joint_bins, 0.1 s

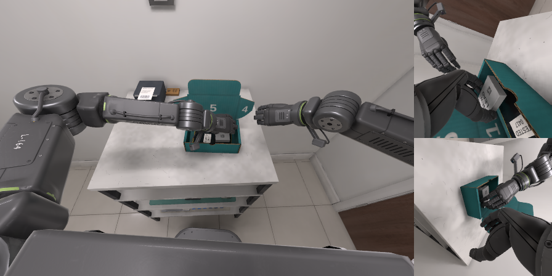R joints 71 71 -75 128 67 -45 -46, 494 -189 976, 70 -11 -70, -1 99 -17, 50, tips 13 8 104, 18 70 105, 3 71 105, -10 71 102, -23 72 92. L joints 84 32 -101 115 45 -41 6, 482 -35 912, 50 -1 -87, -4 100 -4, 48, tips 13 -8 105, 18 -69 106, 3 -69 105, -10 -64 102, -23 -66 92. Torso joints 696. Base. Camera 126 3 1356, 59 3 -81, 6 -100 0

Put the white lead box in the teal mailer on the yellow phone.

128 128 128 128 128 128 128 158 128 128 128 128 128 128 128 128 128 128 128 128 128 128 128 124 128 128 127 124 129 129 106 128 128 128 128 128 128 128 128 128 128 128 128 128 128 128 128 128 128 128
